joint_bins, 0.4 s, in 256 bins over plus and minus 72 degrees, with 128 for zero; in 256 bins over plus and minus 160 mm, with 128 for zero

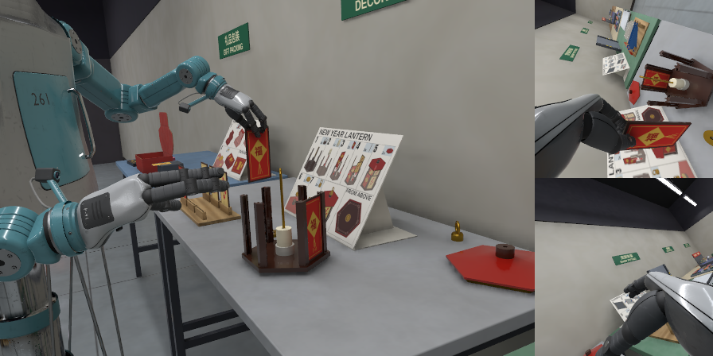R joints -32 14 0 125 32 10 44, 380 -224 265, 78 61 -13, 60 -68 43, 96, tips 15 -12 123, 21 106 124, 4 106 125. L joints 13 63 -10 125 48 -58 -20, 470 342 292, 47 32 -82, -65 75 -7, 1, tips 16 -37 125, 22 -52 126, 4 -55 125. Torso joints 458. Base. Camera 465 -773 385, 2 98 -19, 100 -4 -7

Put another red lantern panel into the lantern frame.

128 128 128 128 128 128 128 255 128 128 128 128 128 128 128 128 128 149 126 115 113 164 131 85 0 128 128 128 128 128 128 128 128 128 128 128 128 128
